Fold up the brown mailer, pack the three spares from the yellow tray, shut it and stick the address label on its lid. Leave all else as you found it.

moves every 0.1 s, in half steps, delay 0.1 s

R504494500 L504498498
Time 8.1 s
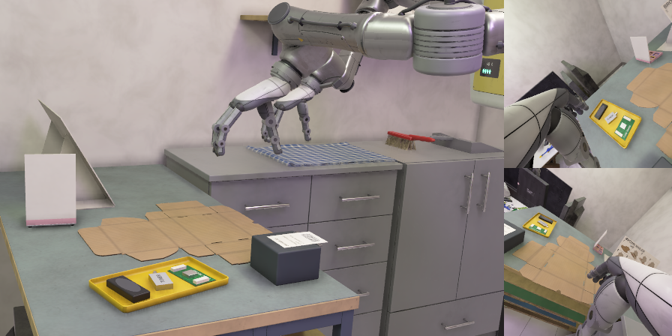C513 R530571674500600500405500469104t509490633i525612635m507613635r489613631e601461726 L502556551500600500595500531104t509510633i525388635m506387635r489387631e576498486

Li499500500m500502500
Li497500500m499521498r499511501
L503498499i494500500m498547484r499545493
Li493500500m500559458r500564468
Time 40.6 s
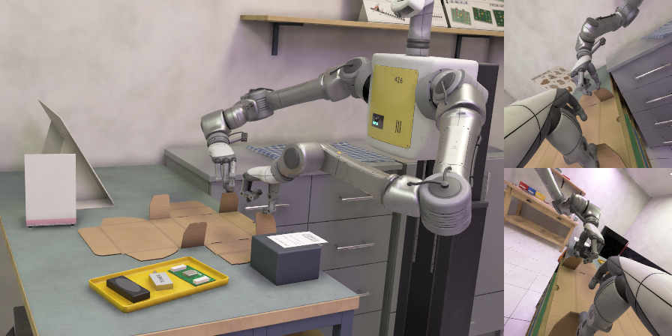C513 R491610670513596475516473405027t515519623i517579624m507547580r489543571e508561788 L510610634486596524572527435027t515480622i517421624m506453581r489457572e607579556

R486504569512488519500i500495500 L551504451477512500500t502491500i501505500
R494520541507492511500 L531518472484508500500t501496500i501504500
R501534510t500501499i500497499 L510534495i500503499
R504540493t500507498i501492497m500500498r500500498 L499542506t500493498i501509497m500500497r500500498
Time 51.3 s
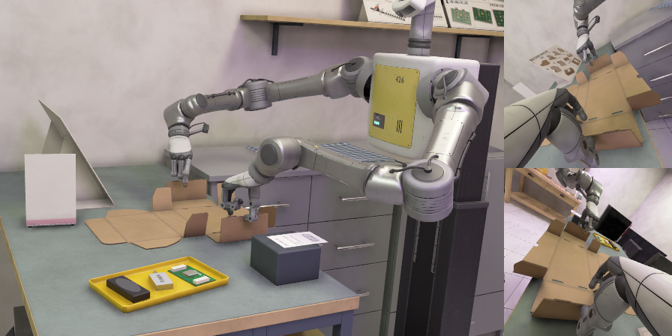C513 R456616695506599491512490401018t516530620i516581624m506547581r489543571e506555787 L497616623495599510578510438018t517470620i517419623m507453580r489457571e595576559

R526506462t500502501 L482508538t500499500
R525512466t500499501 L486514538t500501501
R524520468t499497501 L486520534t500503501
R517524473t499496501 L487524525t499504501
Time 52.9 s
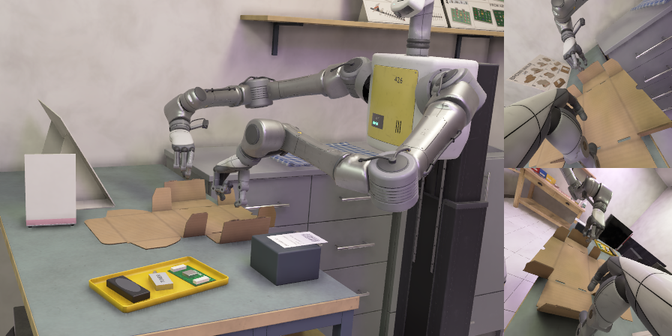C513 R456610703504599485521484404025t515520622i517575624m506547580r489543571e508553793 L491610639493600498567503426028t515480623i517419623m507453580r489457571e581572565

R501514514t501505500r500500501 L472546560
R506518494503498499500t501504500i501496500m500500501r500500501 L480568544
R507518493t501505500 L487578529
R506518494t501505500i500498500 L495560516
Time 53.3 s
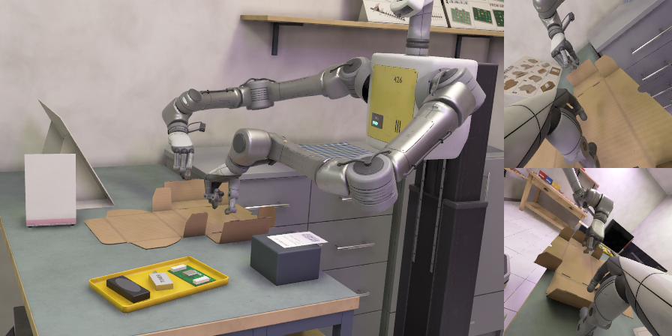C513 R455613706504598483525482405017t516525622i518571624m507547580r489543572e510554794 L485622650493600496563501423028t515480622i517419623m507453580r489457571e572576576

R505520496t501505500 L501534505499500502500
R505518496t500501500i500499500 L503518499
R506516494t500505499i501494498m500500498r500500498 L503514499
Rt500501500i500500499m499500500r500500499 L504514498
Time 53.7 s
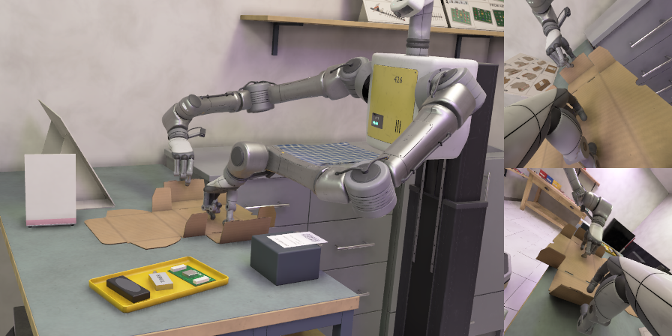C513 R456618706504598483525482405012t516530622i518570624m507547580r489543572e510556793 L484628652492600495563501422028t515480621i517419623m507453580r489457571e572581580

R502504497t500502500i500498500 Lt500499501
Ri499503501m500500501r500500501
L504512498
Lt500497500i500503500m500500499r500500499
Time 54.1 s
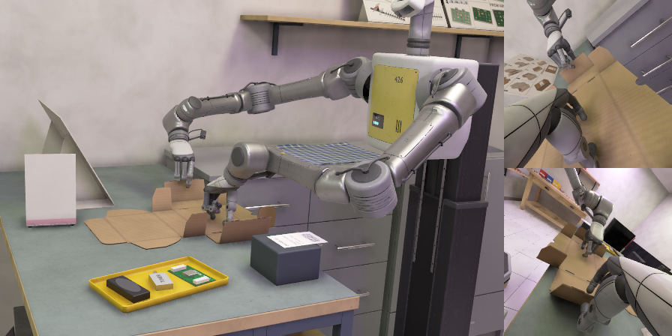C513 R456619705504598483525482405010t517532622i518569623m507547580r489543571e510557792 L484628652492600495563501422028t515481621i517419622m507453580r489457571e572581580

R499502497 Lt500494500i500506499m500500496r500500497
R500506496497502501500t500501500i500499500 Lt500494500
Rt501504500i501495500 Lt500494500i500505500m500500497r500500497
Lt500496501i500500501m500500497r500500497
Rt501504500i501495500 Lt500498501i500498501m500500497r500500497
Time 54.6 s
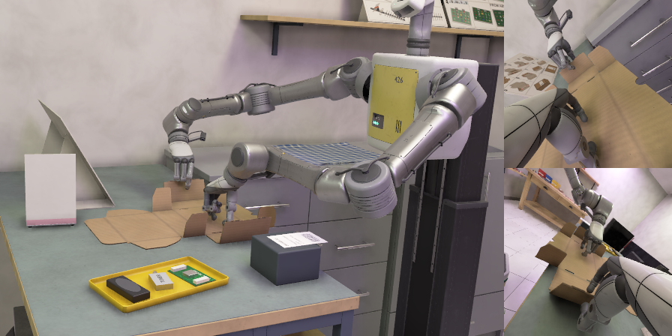C513 R456620705504598482524481405007t517534622i518567624m507547580r489543571e510558792 L484629652492600495563501422023t515478620i517424621m507453576r489457567e572581580

Rt500504500i500495500 Lm500500497r500499498
Rt501504500i500495500 Lt499500501i499496501m500500499
Rt500504500i500495500 Li499496502m500500501r500499501
Rt501504500i501495500 Lm500500503r500500502
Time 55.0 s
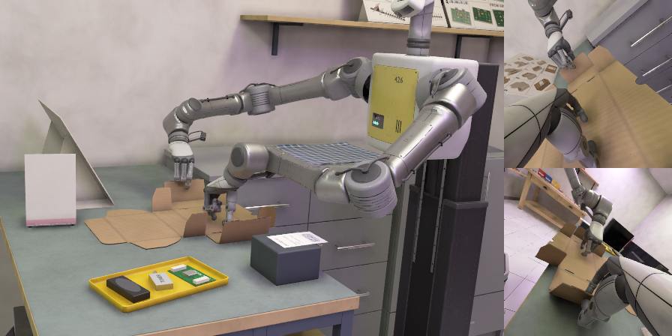C513 R456620705504598482524481405000t518539622i519561624m507547580r489543571e510558792 L484629652492600495563501422023t515478620i517424621m507452573r489456565e572581580

Rt501504501i501495500 Lt499501502r500500503
Rt501504501i501496500 Lm500500503
Rt500502499i500497498 Li499495502r500500502
Rt500508496i501492495m500500497r500500497
Rt501513493i502487491 Lm500500501r500501501
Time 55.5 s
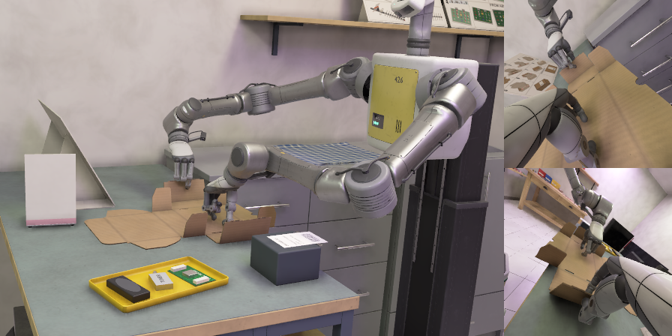C513 R456620705504598482524481405000t518541623i520558624m507547580r489543571e510558792 L484629652492600495563501422023t515478621i517424622m507453577r489456568e572581580

Rt501513494m500500496r500500497
R503496499502500501500t501514494i501486492m500500497r500500497 Lm500500501r500500501
R505488496503500502500t501513495m500500497r500500497
R508476491507500504500t501513495m500500497r500500497 Lr500500501
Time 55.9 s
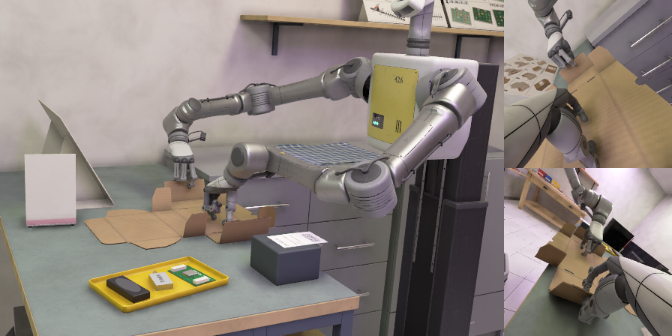C513 R456620705504598482524482405000t518543621i526555623m507547576r489543568e510558792 L484629652492600495563501422023t515478621i517424622m507453578r489457569e572581580

R511464481510500506500t502513495m500500497r500500497
R515454472514500508500
R521450461515502509500t502513494m500500497r500501497
R526452453517502510500e478462479
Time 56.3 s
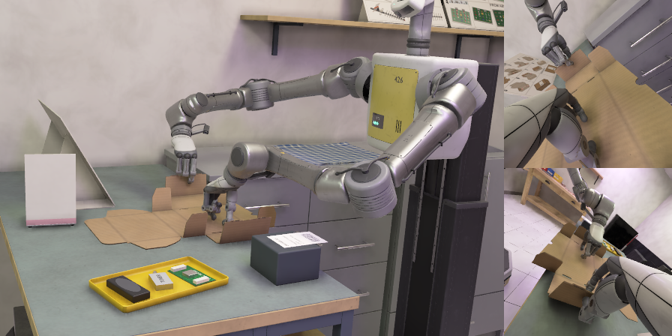C513 R458614702500599489525489404000t518543622i522556623m507547572r489543564e509554793 L484629652492600495563501422023t515478621i517423622m507453578r489457570e572581580

R531460446518500509500m500500497r500501498e476466471 Lm500500501
R534468441518500509500
R536478438515502509500m500501498r500501499
R536486438514502508500
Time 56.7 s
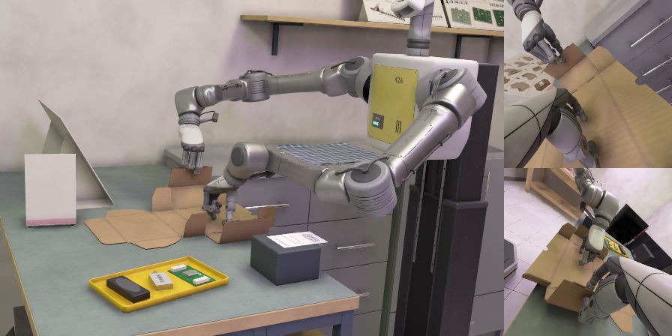C513 R464605691492600504524506403000t518541622i522557624m507547569r489545562e503546786 L484629652492600495563501422023t515478621i517423622m507453579r489457570e572581580

R533496443514502508500
R528502451512500507500t502511496i500489493m500501500r500501499
R516500474505500503500t501504499i500496498m500500501r499500500
R502488497498500499500t500500501i501500500r500499500
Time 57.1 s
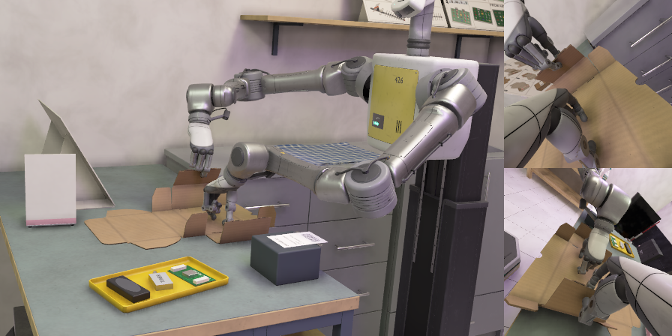C513 R469604682486598513523516404000t518541621i521558625m507548568r489545561e500546780 L484629652492600495563501422023t515478621i517423622m507453579r489457570e572581580

R495466511493500496500t500499500i501500500m500499500r500499501
R493446515492500498500i500501500 L505506496503500499500t500499501i500500501
R498452508488498497500t500499499i500501499 L508482475510504499500t500494500i500505500m500500499r500500499
R504470498485496498500t500497500i500505500m500500502r500500502 L511456448517508499500t500489499i501510498m500500497r500500497
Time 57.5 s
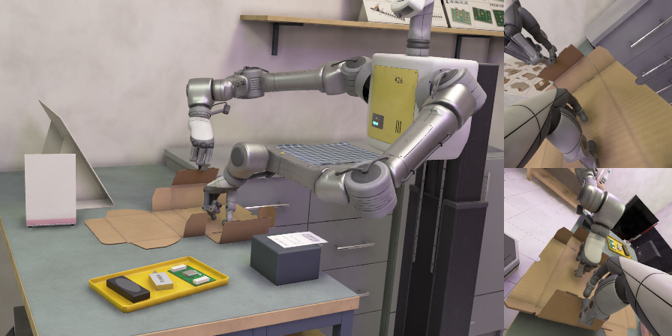C513 R468598683488599510523513404000t518540622i521558625m507547568r489545561e500543781 L484628652492600496563501422023t515477621i517423622m507453579r489457570e572581580

R509480494483494497500t499493500i498509499m500500506r500499505 L504446425517506499500t501486497i502515496
R510480492480492497500t498490501i497511500m500499508r500499506 L498458412514502499500t501486497i502513496m500500497r500500497
R508484495484494500500t498489500i497510499m500499508r500499506 L493478423512500500500t499504502i499496503m500500502r500500504
R505492499491498499500t499494501m500500506r500500505 L496492457
